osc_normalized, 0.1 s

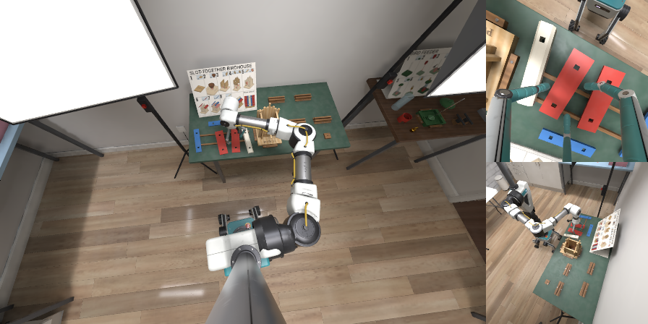R 643 -70 47, 0 0 -100, 15 99 0, 81, tips 0 -47 199, 41 23 199, -41 23 200. Base. Camera 101 -18 997, 35 -7 -93, -21 -98 0

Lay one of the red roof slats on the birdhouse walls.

[-0.002, 0.001, -0.054, 0.000, 0.000, 0.000, 0.07, 0.000, 0.000, 0.000, 0.000, 0.000, 0.000, 0.000, 0.000, 0.000, 0.000, 0.000, 0.000]
